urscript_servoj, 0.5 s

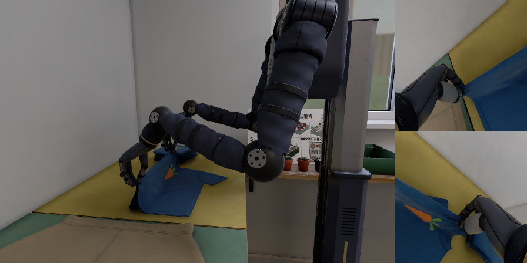R joints 14 18 -19 101 9 -75 22, 542 -196 900, -4 0 -100, 100 1 -4, 1, tips 13 42 123, 16 58 125, 4 57 125, -13 51 121, -28 54 109. L joints 14 17 -23 102 7 -76 27, 537 175 901, -4 0 -100, -100 -2 4, 0, tips 13 -43 122, 17 -57 125, 4 -54 124, -12 -51 122, -28 -52 109. Torso joints 826. Base. Camera 203 848 1183, 19 -97 -17, -98 -19 -2
servoj([0.2429, 0.3157, -0.3403, 1.7610, 0.1636, -1.3096, 0.3811]) # right
rq_move(253) # right
set_thumb([0.013, 0.042, 0.123]) # right
set_index([0.016, 0.058, 0.125]) # right
set_middle([0.004, 0.057, 0.125]) # right
set_ring([-0.013, 0.051, 0.121]) # right
set_little([-0.028, 0.054, 0.109]) # right
servoj([0.2488, 0.2988, -0.3952, 1.7773, 0.1166, -1.3327, 0.4651]) # left
rq_move(255) # left
set_thumb([0.013, -0.043, 0.122]) # left
set_index([0.017, -0.057, 0.125]) # left
set_middle([0.004, -0.054, 0.124]) # left
set_ring([-0.012, -0.051, 0.122]) # left
set_little([-0.028, -0.052, 0.109]) # left
set_torso([0.826])
set_base([0.000, 0.000, 0.0000])

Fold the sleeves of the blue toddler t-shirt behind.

servoj([0.2059, 0.3462, -0.3120, 1.9455, 0.2066, -1.4923, 0.3976]) # right
rq_move(254) # right
set_thumb([0.019, 0.070, 0.108]) # right
set_index([0.019, 0.038, 0.117]) # right
set_middle([0.004, 0.049, 0.121]) # right
set_ring([-0.013, 0.052, 0.121]) # right
servoj([0.2206, 0.3279, -0.3813, 1.9590, 0.1512, -1.5191, 0.4775]) # left
set_thumb([0.019, -0.070, 0.108]) # left
set_index([0.020, -0.039, 0.118]) # left
set_middle([0.005, -0.047, 0.121]) # left
set_ring([-0.012, -0.052, 0.122]) # left
